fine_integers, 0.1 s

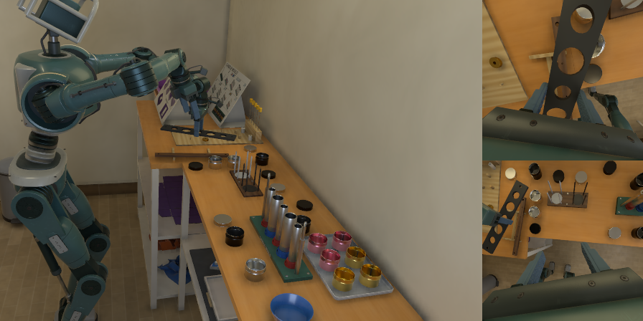R 484 -66 317, 33 12 -94, 36 -93 0, 70. L 557 215 133, 0 1 -100, -38 -92 -1, 55. Base. Camera 283 -1564 830, 24 88 -41, 97 -22 9
48424,-6612,31702,-29813,-5537,-5375,6980,55679,21524,13262,-30734,6087,60,5523,0,0,0

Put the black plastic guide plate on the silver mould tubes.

48411,-6613,31653,-29813,-5538,-5371,6980,56534,18894,16062,-30196,8348,51,4536,5,-22,-3
